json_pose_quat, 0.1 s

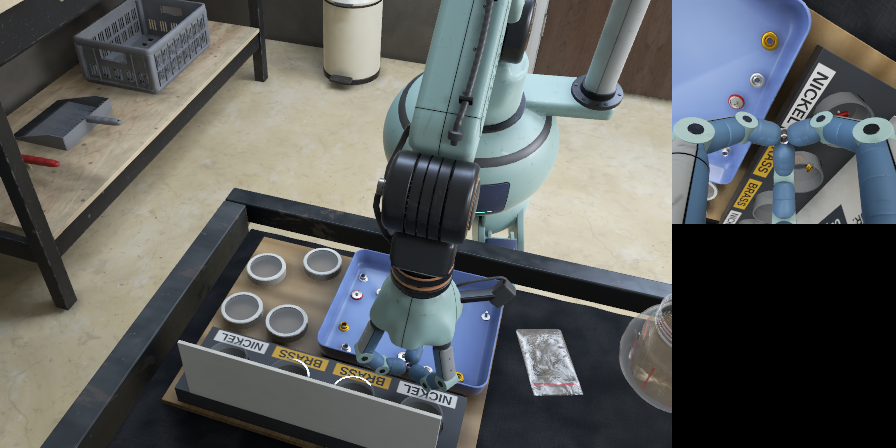R 530 -75 58, 0 0 -100, 97 -22 0, 7, tips 0 -12 132, 10 6 132, -10 6 132. Base. Camera 982 -84 668, -74 -12 -66, -16 99 0
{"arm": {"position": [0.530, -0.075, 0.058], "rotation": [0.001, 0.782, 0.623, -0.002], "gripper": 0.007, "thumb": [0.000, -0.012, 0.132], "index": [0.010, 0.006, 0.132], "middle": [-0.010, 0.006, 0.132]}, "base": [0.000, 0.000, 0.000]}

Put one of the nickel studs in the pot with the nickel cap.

{"arm": {"position": [0.561, -0.064, 0.057], "rotation": [0.003, 0.768, 0.641, 0.002], "gripper": 0.000, "thumb": [0.000, -0.009, 0.130], "index": [0.006, 0.004, 0.129], "middle": [-0.007, 0.004, 0.130]}}
